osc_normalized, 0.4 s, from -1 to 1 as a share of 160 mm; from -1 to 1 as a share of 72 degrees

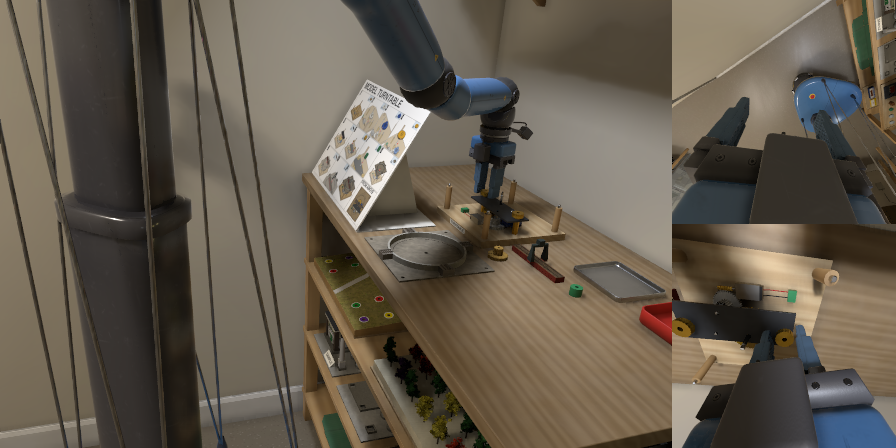R 631 -383 930, 0 0 -100, 54 84 0, 34. L 338 416 974, 0 0 -100, 0 -100 0, 94. Base. Camera -678 -551 1367, 85 36 -39, 40 -92 4

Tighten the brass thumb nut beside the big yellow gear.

[0.004, 0.002, -0.001, 0.003, -0.002, 0.018, 1.00, 0.000, 0.000, 0.000, 0.000, 0.000, 0.000, -1.00, 0.000, 0.000, 0.000]
